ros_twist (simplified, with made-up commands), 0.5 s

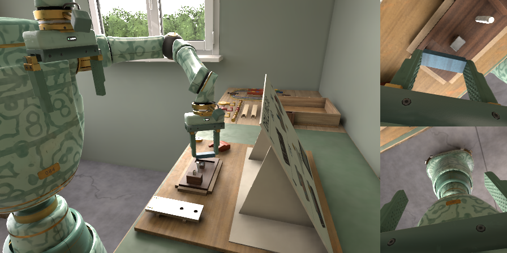R 347 -6 301, 0 0 -100, 0 -100 0, 110. L 487 285 66, 7 -11 -99, -77 -63 2, 59. Base. Camera 760 -292 417, -45 81 -39, 88 47 -3

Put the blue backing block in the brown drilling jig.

right_twist: {linear: {x: 0.000, y: 0.000, z: 0.000}, angular: {x: 0.00, y: 0.00, z: 0.00}}
right_gripper: {position: 0.110}
left_twist: {linear: {x: -0.002, y: 0.000, z: -0.015}, angular: {x: 0.07, y: -0.10, z: -0.90}}
left_gripper: {position: 0.051}
cmd_vel: {linear: {x: 0.000, y: 0.000}, angular: {z: 0.000}}
